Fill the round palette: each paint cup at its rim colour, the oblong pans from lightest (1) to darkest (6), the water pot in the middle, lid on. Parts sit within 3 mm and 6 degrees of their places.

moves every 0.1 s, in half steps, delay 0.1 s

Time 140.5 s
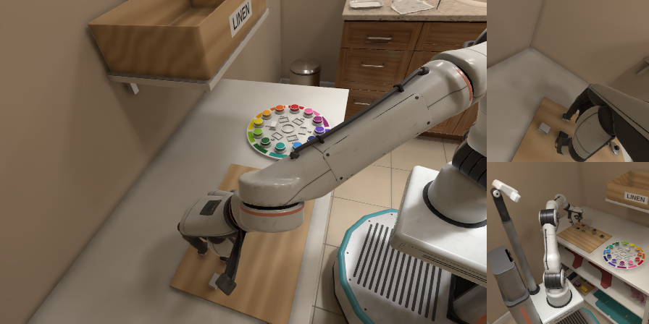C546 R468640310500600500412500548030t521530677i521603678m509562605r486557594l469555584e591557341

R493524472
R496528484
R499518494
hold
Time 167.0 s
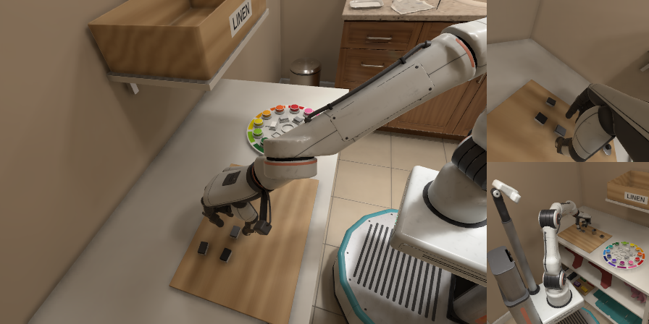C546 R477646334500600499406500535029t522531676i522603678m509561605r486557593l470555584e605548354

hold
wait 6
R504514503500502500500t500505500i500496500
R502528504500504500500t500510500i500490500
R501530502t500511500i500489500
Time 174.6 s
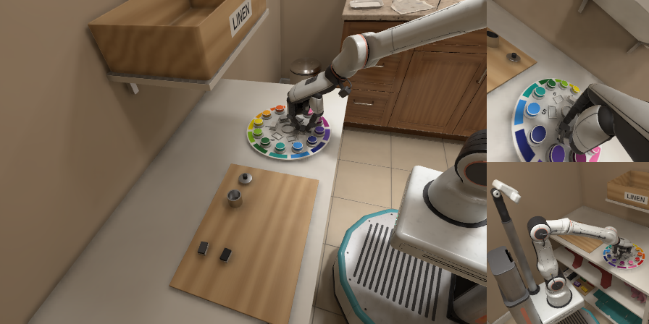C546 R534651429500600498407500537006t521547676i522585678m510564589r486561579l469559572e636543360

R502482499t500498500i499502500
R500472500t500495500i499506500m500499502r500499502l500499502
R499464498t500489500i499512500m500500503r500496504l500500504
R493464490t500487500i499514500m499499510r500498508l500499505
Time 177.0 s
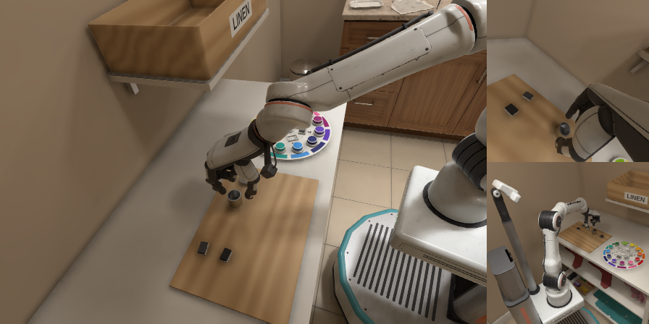C546 R476638350500600500404500527030t521531676i522602678m509562605r486557594l470555584e607547358

R441504420
R447504426499496503500
R454508436
R466512450498496501500
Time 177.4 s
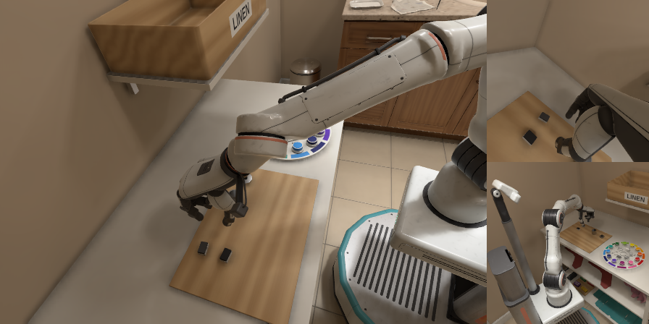C546 R463640332500600500403500524030t521531676i522602678m509562605r486557594l470555584e594553352

R473518460
R484526477
R492528488
R498516496
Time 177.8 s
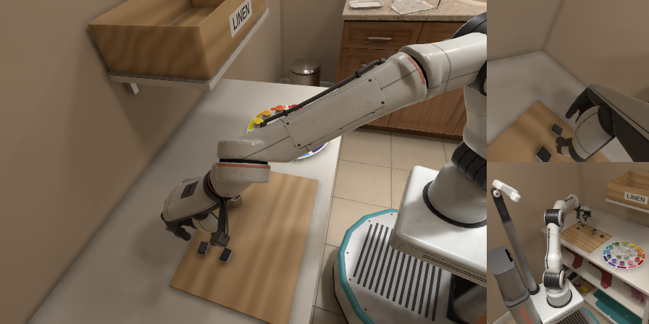C546 R458645325501600500403501523030t521531676i522602678m509562605r486557594l470555584e588557349

hold
R503498501
hold
hold
hold
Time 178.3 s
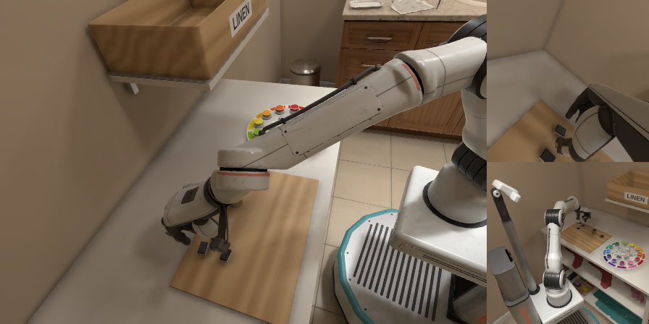C546 R457646324500600499403500523030t521531676i522602678m509562605r486557594l470555584e588557349

hold
R504496503
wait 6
R502514499t500505500i500495500
R502528499501498502500t500511500i500489500
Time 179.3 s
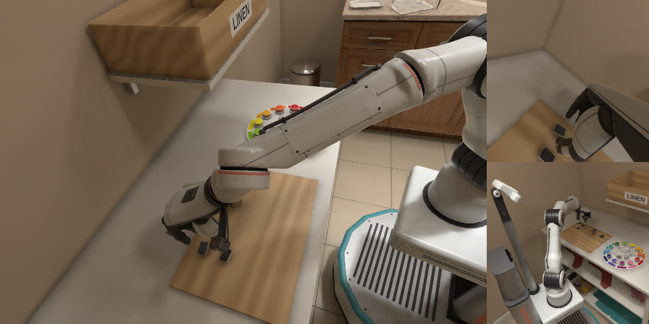C546 R457646325500600499403500523030t521531676i522602678m509562605r486557594l470555584e588557349

R502528499t500511500i500488500
R502514499t500510500i500488500
R503506501t500509500i501489500
Rt500508500i500494500
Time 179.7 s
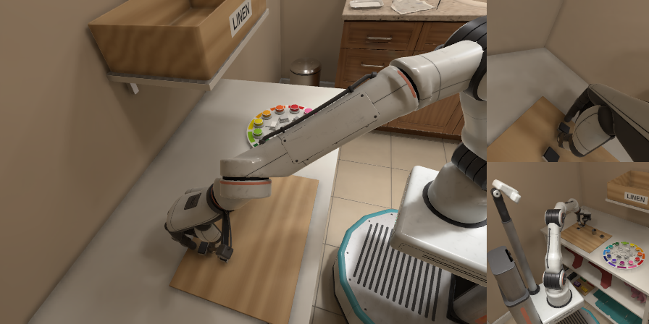C546 R457652324499600500402499522009t521544676i522588678m509562605r486557594l470555584e587558349

Rt500503500i500496500
Rt500500499i500496499
R503496501t500504498i501492497m500500497r500500497l500501498
R503490501t501508497i502489496m500499495r500500496l501500496
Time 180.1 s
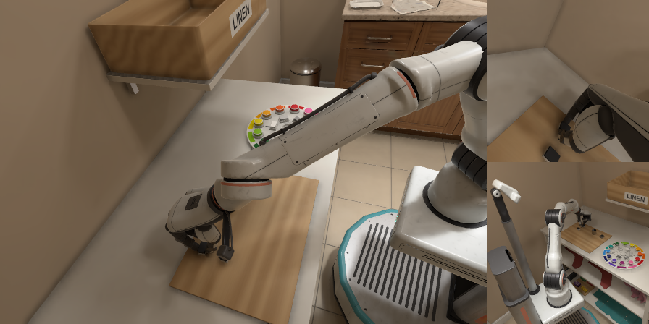C546 R457652325499600500402499522005t521546677i522584679m509562605r486557593l470555584e587557349

R502482499t501510497i501492497r500500496l501501496
R502470499i501492498m500500495r500500496l501501496
R504462503m500500495r499500496l501501496
R509460513498504501500t501509498r499501496
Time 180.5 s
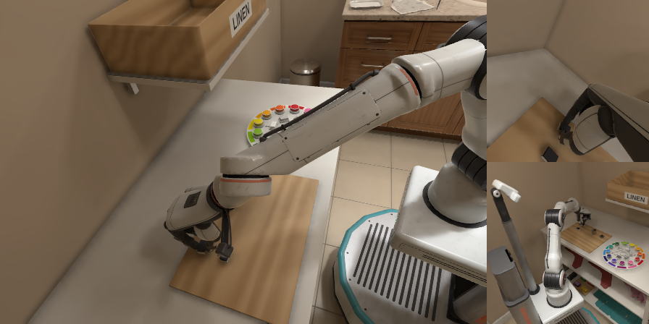C546 R457648324499600500402499522004t521547676i522582678m509562599r486557588l470557579e589556349

R517464525497510499500m500500496r500501496l500501497
R530468541497516499500m500500496r500501496l500501497
R541472558496522500500
R551478573495526498500m500500496r499501497l500501497
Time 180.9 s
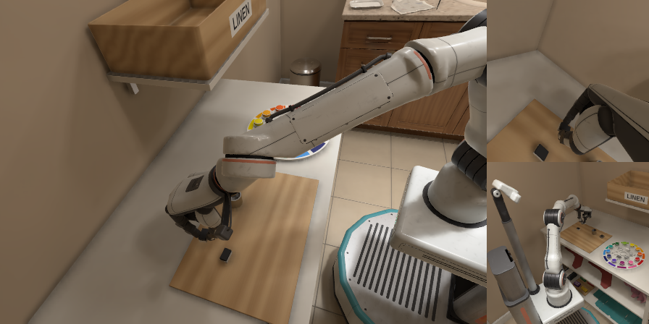C546 R462641331499600498405500531004t521547676i522582678m509562594r486558583l470558575e595552352

R559482585495528498500
R563488589495530498500m500501497r500502498l500501498
R563490589495530498500
R560494588496530497500m500502498r500502499
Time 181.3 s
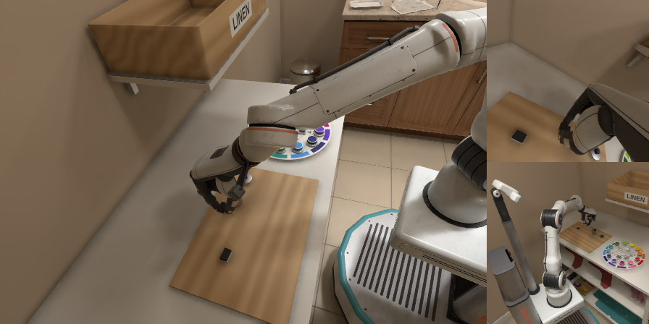C546 R474637349498600492414502550004t521547676i522582678m509563590r486560580l469559572e607547358

R561496590496530497500
R562496587496528497500
R563496589496528497500
R563498589496530497500
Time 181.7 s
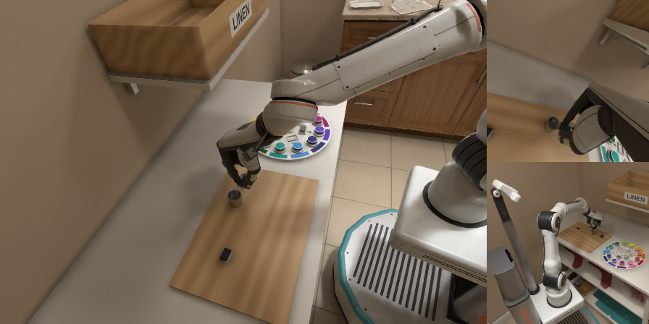C546 R487637367496599489426505568005t521547676i522582678m510565589r486561580l469559572e619544361

R560500588494530496500
R561502590494530496500
R562502592496530497500
R562504587496528497500
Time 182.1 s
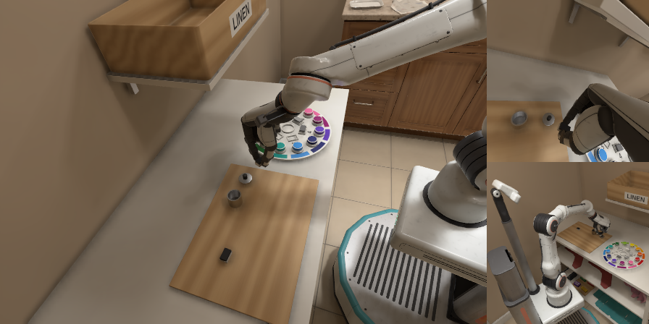C546 R500637386494599484443510582005t521547676i522582678m510565589r486561580l469559572e627543362

R563506589496528497500
R562506587496528497500
R562506587496530497500
R556506579496530497500
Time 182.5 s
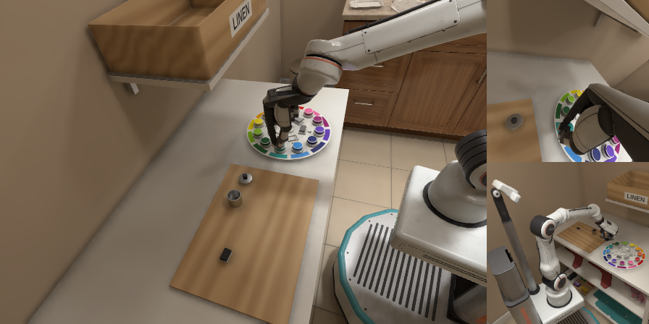C546 R513638405491598482462514591005t521547676i522582678m510565589r486561580l469559572e633543362

R546508569496528497500
R537514555499522498500
R531520543499516498500
R521524528499512498500
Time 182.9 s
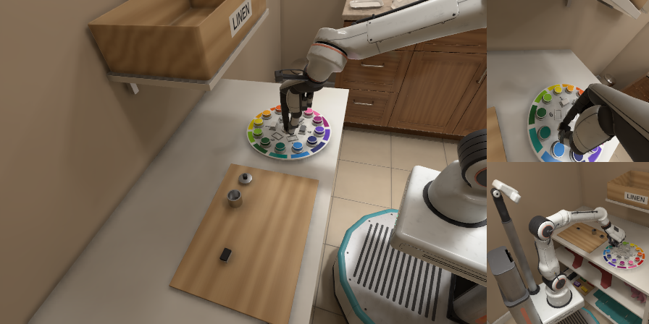C546 R522641418488597480479517596005t521547676i522582678m510565589r486561580l469559572e633543362

R512526514
R505518506502504499500
hold
hold
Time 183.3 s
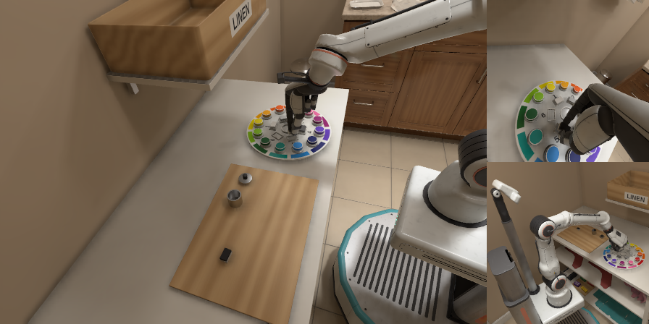C546 R524645421488597480484518597005t521547676i522582678m510565589r486561580l469559572e632543363

R500498500
hold
hold
hold
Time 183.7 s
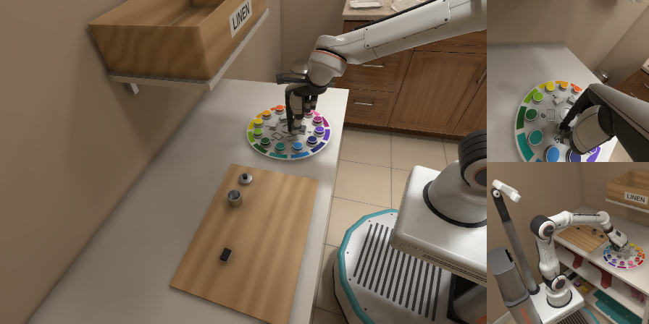C546 R524645421488597481484517597005t521547676i522582678m510565589r486561580l469559572e631543363

hold
hold
hold
R502500499
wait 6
R500510500
R500518500t502509498
R500520500
R501514502
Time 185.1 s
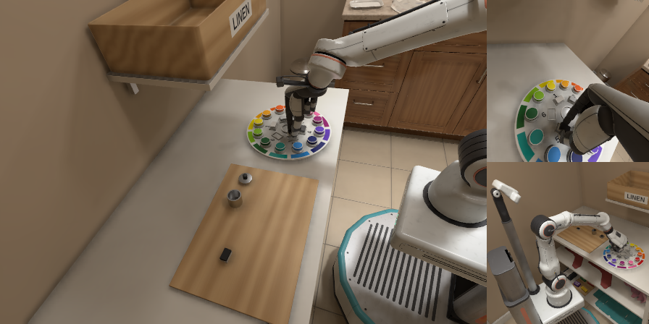C546 R524648421488597481484517597005t522547676i522582678m510565589r486561580l469559572e630543363

R503508505
R505504506502500499500
R503502501509500495500
R499504494517500489500
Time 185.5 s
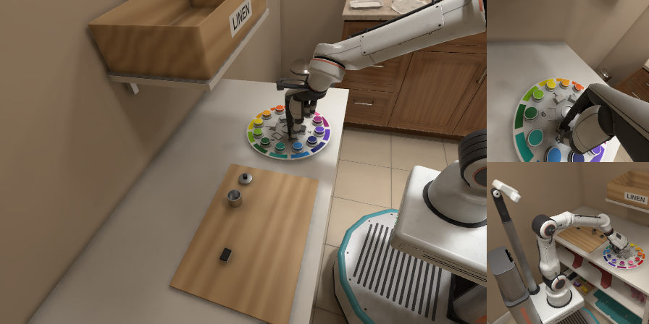C546 R525650422489598482484516597005t522547676i522582678m510565589r486561580l469559572e629543364

R496506488524500486500
R494506488526500485500
R496504493516500492500
hold
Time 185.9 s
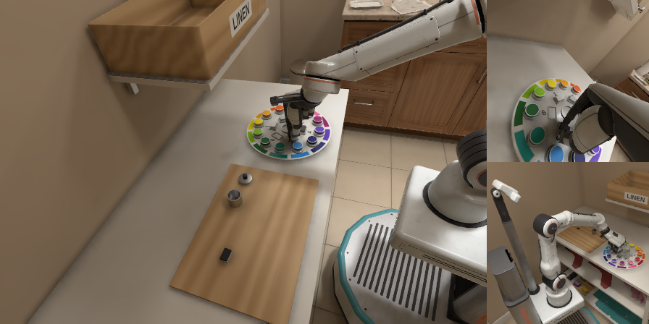C546 R524651421498600498485502599005t522547676i522582678m510565589r486561580l469559572e625543364

hold
hold
R500498500500500500500t501505499i501496499
R500498500500502500500t500499500i500499500
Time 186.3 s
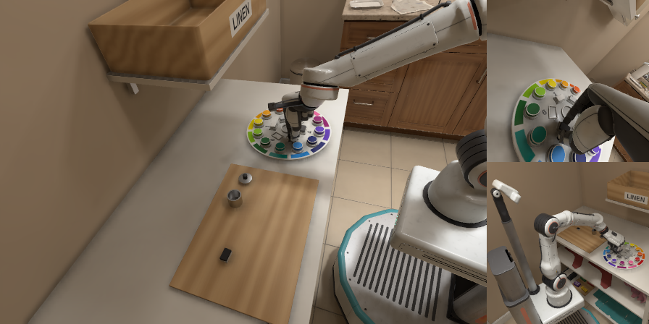C546 R524651421499600499485501599005t522547676i522583678m510565589r486561580l469559572e625543364

Ri500501500
Rt500498500i500501500
R503490501t500498500i499502500
R503482501t500498500i499503500
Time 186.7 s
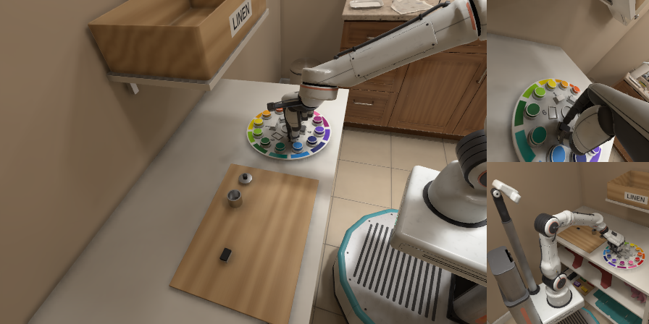C546 R524651421499600499486501599009t522544677i522584679m510565589r486561580l469559572e625543364

R502470499t500493500i499510500m500497504r500500504l501498504
R501464497t500488500i499515500m500499505r500499506l500498504
R496464488500496500500t500488500i500514500m499498511r500495507l501498508
R490470476500492500500t500493500m499501507r500498508l501498506
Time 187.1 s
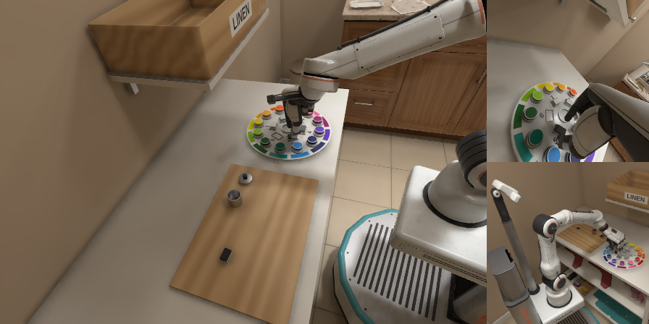C546 R524644420498600499485501599026t521533677i521599679m509562595r486559586l469557577e628543363

R479476459500486500500t500498500m500500503r499501505l500500504
R471480443500480500500m500500503r500501505l500500502
R462482425500478500500m500500503l500500503
R458486413500476500500m500500503r500499502
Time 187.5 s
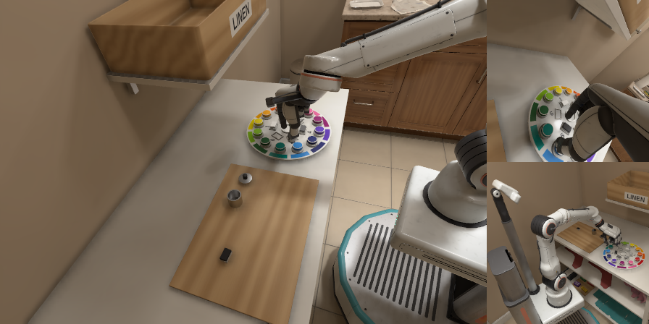C546 R517639408499600500472500596030t521531677i522602679m509562601r486558593l469556583e629543362

R455490411500476500500m500500503r500499501
R455492411497476499500m500500503l501499501
R456494408497476499500m500500503
R456494408498476501500
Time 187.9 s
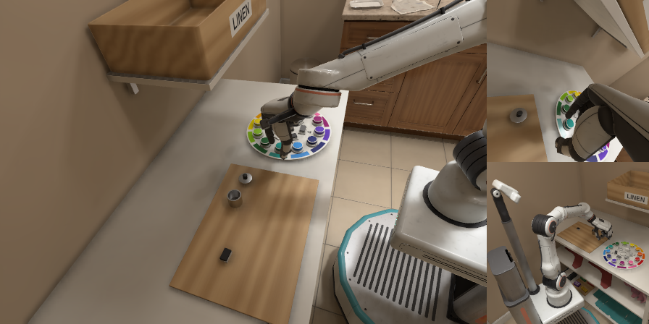C546 R507637388500600500456500590030t521531677i522602679m509562605r486557594l470555585e626543362

R454498409496474502500
R455498411496474502500
R454498409498476501500
R454498409498476501500
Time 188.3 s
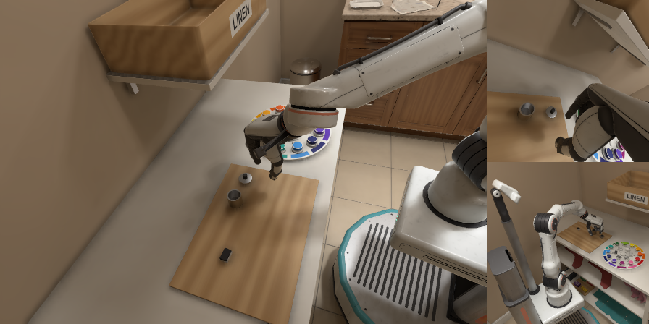C546 R497637369500600500440500580030t521531677i522602679m509562605r486557594l470555585e620544359

R454502409498474501500
R455502411496474502500
R456504413496476502500
R455504411496476502500
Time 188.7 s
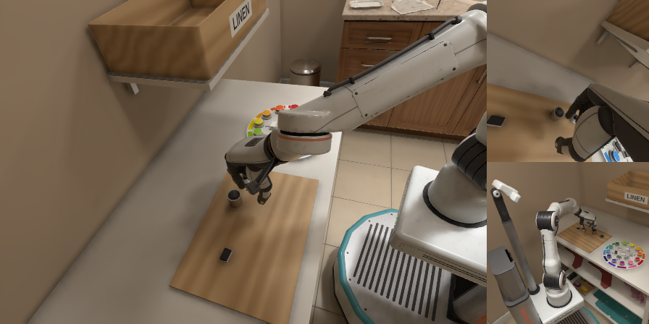C546 R487638349500600500426500568030t521531677i522602679m509562605r486557594l470555585e612546356

R455504411499476503500
R456504413499476503500
R460508422498476501500
R466510432496476502500
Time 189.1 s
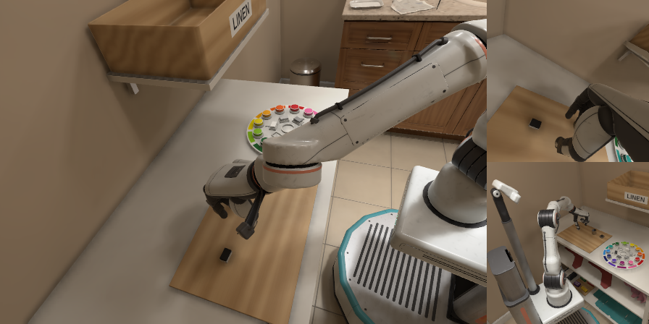C546 R477639330500600501415500553030t521531677i522602679m509562605r486557594l470555585e603549350

R474512448496482502500
R480518461496486502500
R486528473498490501500
R494530488499494503500
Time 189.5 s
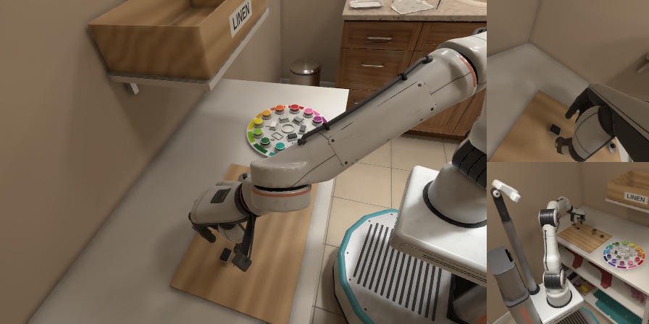C546 R473644320501600500410500543030t521531677i522602679m509562605r486557594l470555585e598552347

R498518496
R500504500
hold
hold
hold
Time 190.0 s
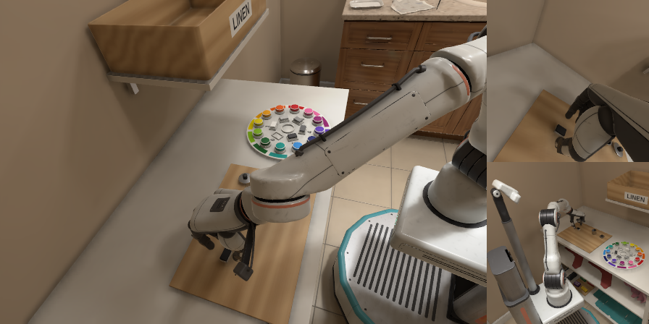C546 R472646319499600500409500542030t521531677i522602679m509562605r486557594l470555585e597552347

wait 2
R502514504t500506500i499493500
R502528504t500511500i500487500
R501528502t500512500i500486500
R501516502t500511500i501486500
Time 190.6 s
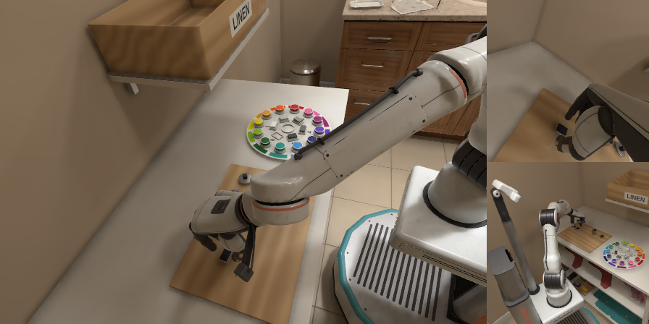C546 R472650320500600500409500542017t521539677i522593679m509562605r486557594l470555585e596553346

R503506501t500510500i501492499
R503500501t500501499i501495498
Rt500504498i501492497m500500497r500500497l500501498
Rt501508497i502489497m500499495r500500496l501501496
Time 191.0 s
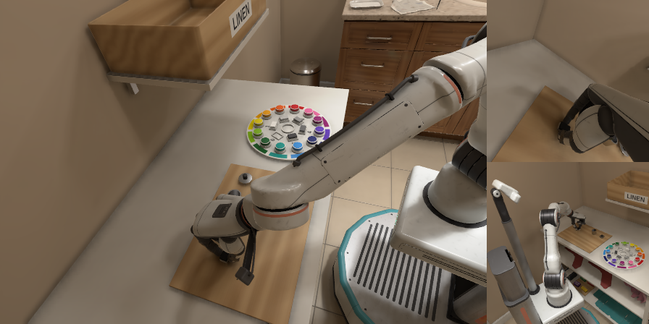C546 R472652320499600500409500542006t521545677i523583678m509562605r486557594l470555585e595553346

Rt501510498i501491498r500500496
R503490501m500500495r500500496l501501496
R503482501m500500495r500500496l501501496
R503470501r500501496
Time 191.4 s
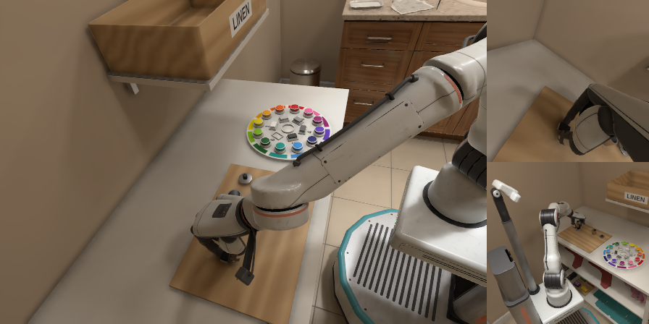C546 R472651320499600500409500542004t521546676i523582678m509562599r486557588l470557579e596553346

R502462504m500500496r500501496l500501497
R506460512499496498500m500500496r500501496l500501497
R511466526499492498500
R516468546496484497500m500500496r499501497l500501497
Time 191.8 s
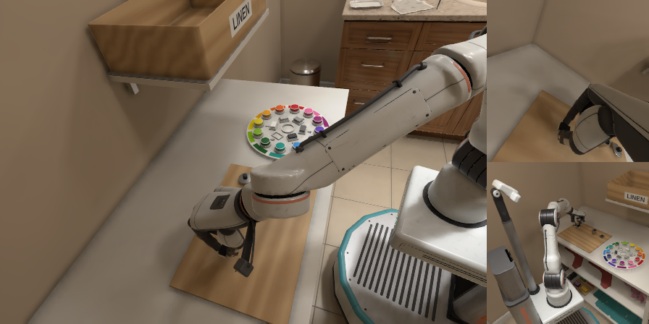C546 R473644321500600499409500540004t521546676i523582678m509562594r486558583l470558575e599551349

R523472562497478495500
R529478579497476495500m500501497r499502498
R535484590495474496500
R536488594496474496500
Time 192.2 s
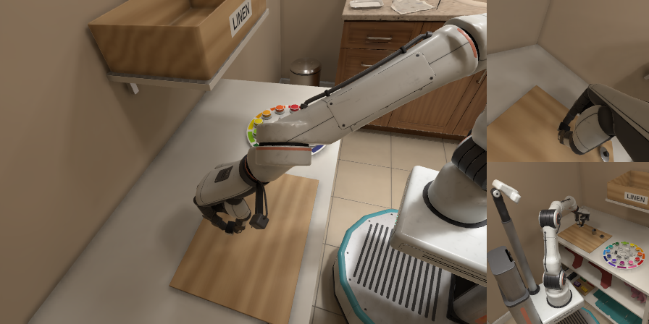C546 R478639336503600498403504525005t521546676i523582678m510563590r486559580l469559573e608547357

R535490595497474495500m500501499r500502499l500501499
R535492595497474495500
R535494596497474495500
R537496595497472495500
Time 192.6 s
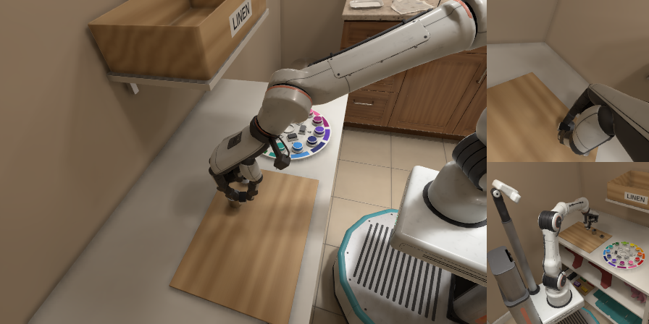C546 R485637356507600496400507505005t521546676i523582678m510564589r486561580l469560572e615545362

R536498594497472495500
R535498595497472495500
R535498596497472495500
R535502596497472495500
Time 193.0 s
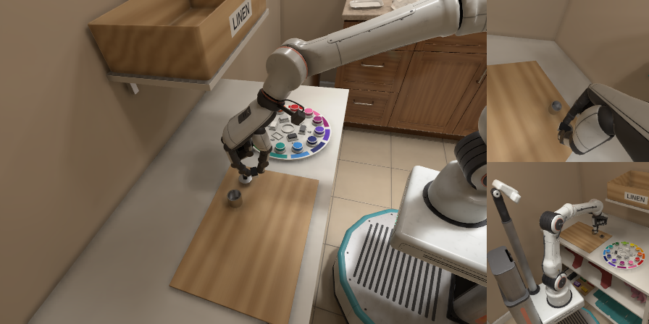C546 R493637376511599495402510484005t521546676i523582678m510564589r486561579l469560572e615545367

R535504592499474494500
R536504594499474494500
R536504594498472492500
R535506595498472492500
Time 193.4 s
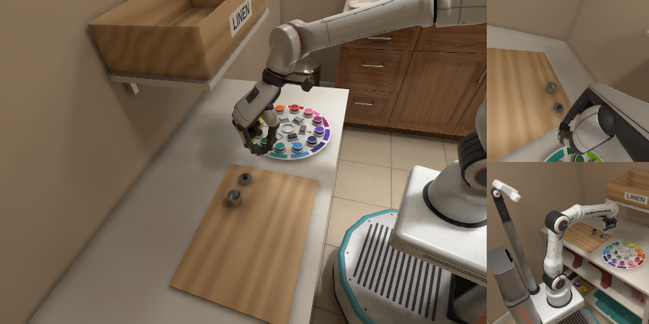C546 R500637396515599496407512465005t521546676i523582678m510564589r486561579l469560572e610547374

R534508593498472492500
R532510585498474492500
R528510573498476492500
R525514557499480494500
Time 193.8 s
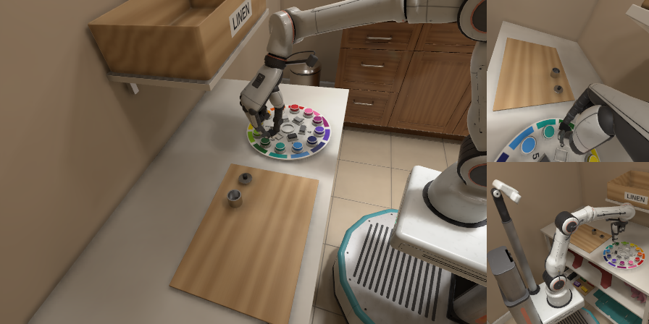C546 R507639416519598497417515447005t521546676i523582678m510564589r486561579l469560572e603551384

R519518542500484496500
R512524528500488496500
R506528517
R504520507501498497500
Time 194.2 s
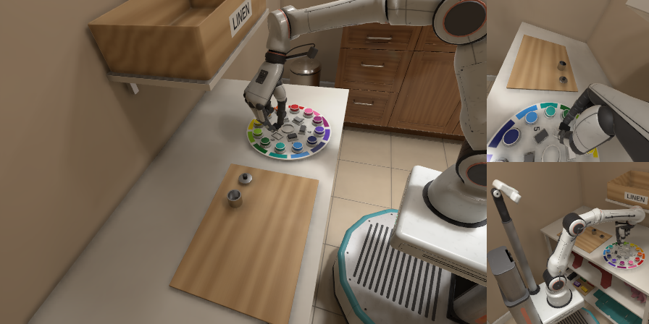C546 R510643424521598498423516438005t521546676i523582678m510564589r486561579l469560572e599555389

hold
hold
Rt502509497
hold
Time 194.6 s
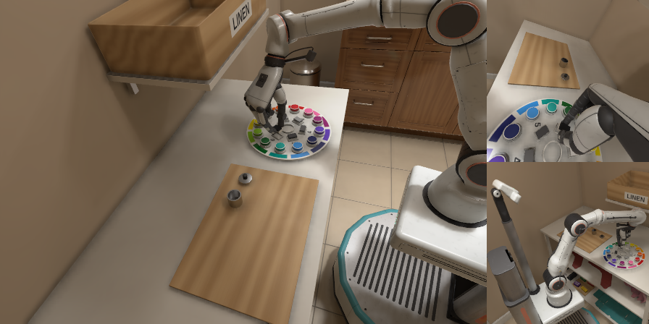C546 R511645425522597499423517438005t521546676i523582678m510564589r486561579l469560572e599555389

hold
hold
hold
hold
R502508499500498500500
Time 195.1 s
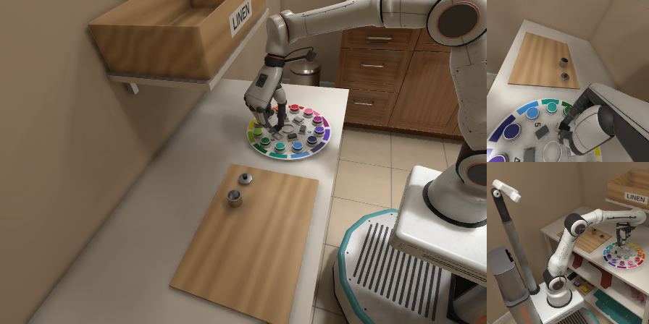C546 R511645425522597499423517438005t522547676i522582678m510564589r486561579l469560572e599555389

R501518497
R501522497
R502516499
R498508501
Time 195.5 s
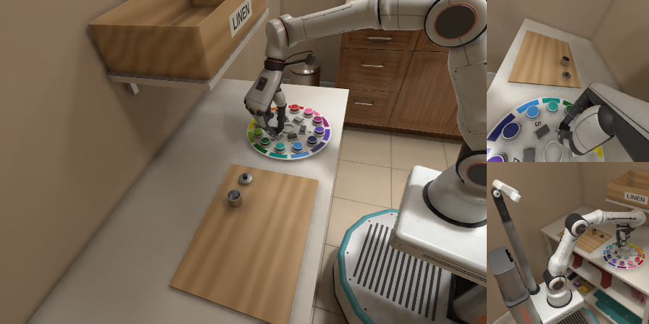C546 R511649424523597499424517437005t522547676i522582678m510564589r486561579l469560572e598556389

R496502500499500503500
R502500499499500512500
R509502500501500520500
R513504500501500529500
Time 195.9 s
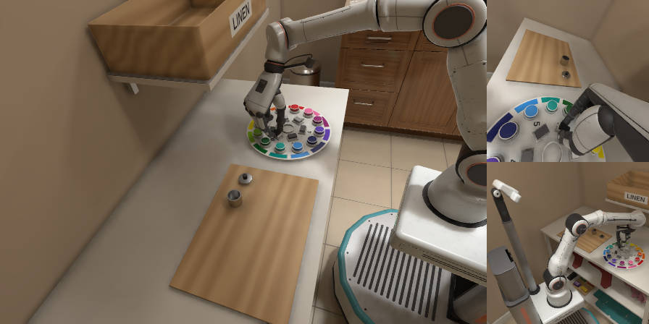C546 R510650424517598499423513437005t523546676i523581678m510564589r486561579l469560572e600554389

R515504499499500530500
R511502499499500521500
hold
hold
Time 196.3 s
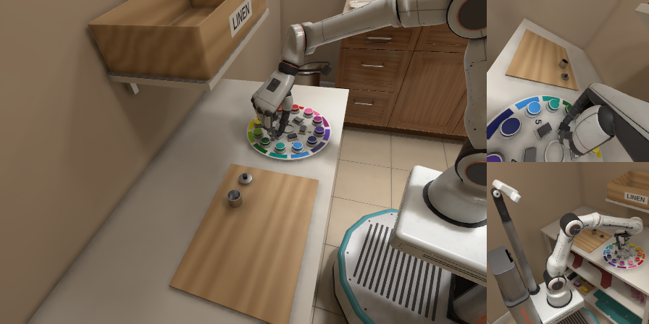C546 R511651424501600499422500437005t522546676i523582678m510564589r486561579l469560572e606551386

hold
R503498501500502500500t500507498i501494498
Rt500502499i500498499
R502498499500502500500t500499500i500501500
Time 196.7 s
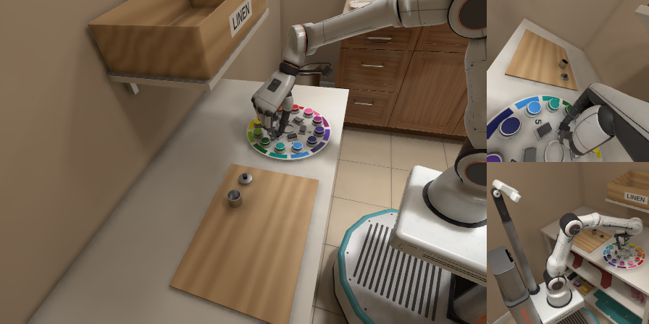C546 R511651424501600499422500438005t522546676i523582678m510564589r486561579l469560572e606551386

R502496499t500499500i500501500
R502490499t500498500i500502500
R502482499t500498500i499502500
R502470499t500494500i499507500m500499502r500499502l500499502
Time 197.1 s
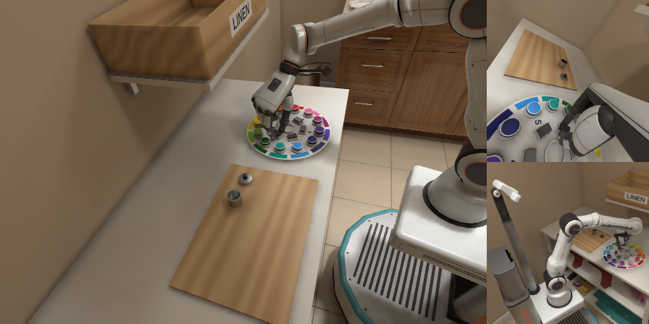C546 R511650424501600499421500438009t522544676i523584678m510564589r486561579l469560572e607551386

R501462497t500489500i499514500m499501505r500500505l501496504
R496464488500504500500t500485501i499518500m499500507r500498505l500498506
R489472474500510500500t500483501i500518500m500496508r500495506l501498508
R478474453500516500500t500483500i500516500m500498509r500497506l501499506
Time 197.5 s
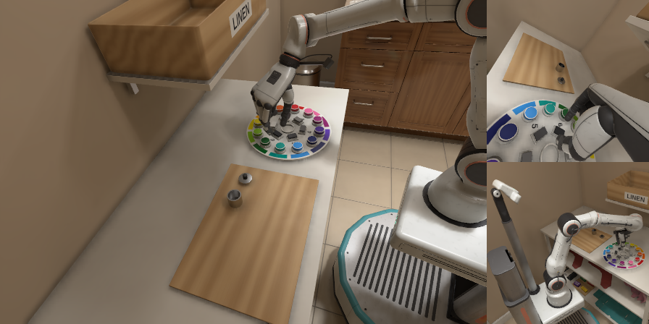C546 R510643423501600499420500440031t522530677i521601678m509564595r486559585l469557577e609549383

R470476437500520500500t500490500m500499508r500498505l501499505
R460480422500524500500t500497500
R454484409501526502500i500502500r500500503l501500502
R451488404501526502500
